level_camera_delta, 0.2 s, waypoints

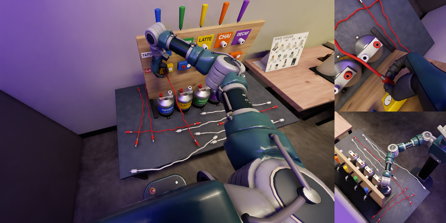R -10 428 559, 55 76 35, -73 64 -23, 11, tips 15 36 123, 21 61 125, 8 61 124, -10 43 56, -22 42 51. Base. Head -16 56. Camera 720, 0 83 56, 100 0 0

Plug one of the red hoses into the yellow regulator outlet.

R499500505500500500489t504533483i499479491m498485493r500500500l501499501 B500500500
